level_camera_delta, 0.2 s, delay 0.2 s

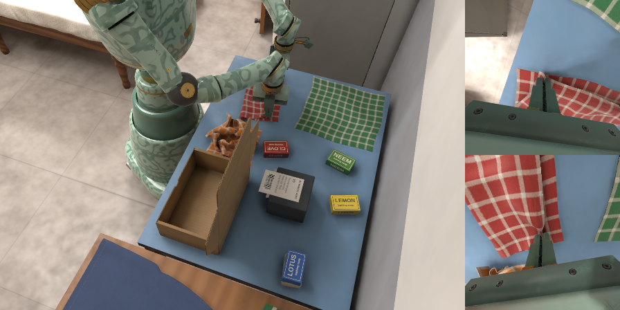R 123 1043 886, -1 100 -1, 98 1 -19, 2. L 174 1043 1071, -1 100 -1, -13 -1 -99, 3. Base. Camera 1063, 0 83 56, 100 0 0

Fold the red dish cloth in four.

R502500498500500500501 L503501499500500500501 B500500500
